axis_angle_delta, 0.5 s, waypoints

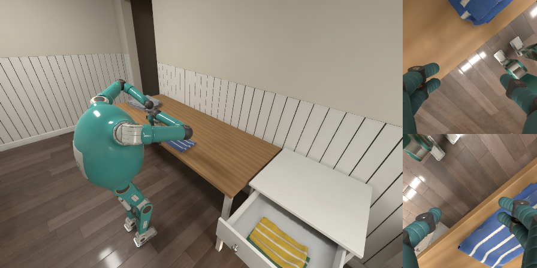R 323 5 902, 5 1 -100, 64 77 4, 76, tips 0 -47 145, 12 46 147, -12 46 147. L 373 195 904, 5 2 -100, -69 -72 -5, 82, tips 0 50 145, 12 -49 147, -12 -49 146. Base. Camera -269 -994 1666, 62 58 -52, 70 -71 5

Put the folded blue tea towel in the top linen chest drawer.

right position: 3.5 -5.0 -2.0; rotation: 0.10 -0.14 -0.98 17.1; gripper: 9.0; thumb: 0.0 -0.8 0.0; index: 0.0 0.7 0.0; middle: 0.0 0.7 0.0
left position: 1.4 -3.5 -2.0; rotation: 0.07 -0.13 -0.99 20.4; gripper: 9.4; thumb: 0.0 0.5 0.0; index: 0.0 -0.6 0.0; middle: 0.0 -0.6 0.0
base: 0.0 0.0 0.0
